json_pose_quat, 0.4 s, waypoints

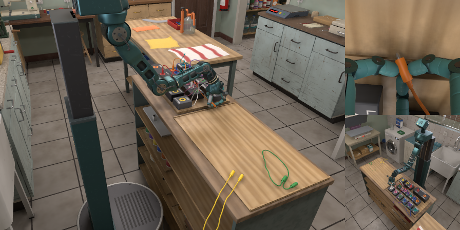R 589 -6 898, 0 0 -100, -92 39 0, 12, tips 0 -14 135, 15 8 136, -10 6 134. Base. Camera -169 -1163 1717, 34 77 -54, 92 -40 1
{"arm": {"position": [0.589, -0.006, 0.898], "rotation": [0.003, 0.550, -0.835, 0.000], "gripper": 0.012, "thumb": [0.000, -0.014, 0.135], "index": [0.015, 0.008, 0.136], "middle": [-0.010, 0.006, 0.134]}, "base": [0.000, 0.000, 0.000]}

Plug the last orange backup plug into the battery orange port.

{"arm": {"position": [0.589, -0.006, 0.910], "gripper": 0.000, "thumb": [0.000, -0.011, 0.133], "index": [0.008, 0.005, 0.132], "middle": [-0.007, 0.003, 0.133]}}
